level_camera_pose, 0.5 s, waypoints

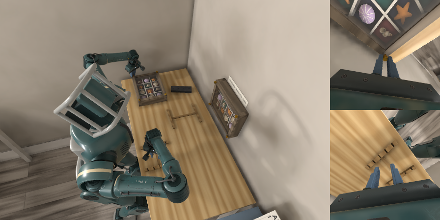R -49 1058 517, 2 100 -1, -97 2 25, 31. L -247 1098 1219, -15 98 15, -69 0 -72, 13. Base. Camera 1180, 0 78 62, 100 0 0
R488764379502600499403502525031 L438774555485598515431500428013 B500500500

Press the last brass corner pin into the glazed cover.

L438778555485598515431500428000
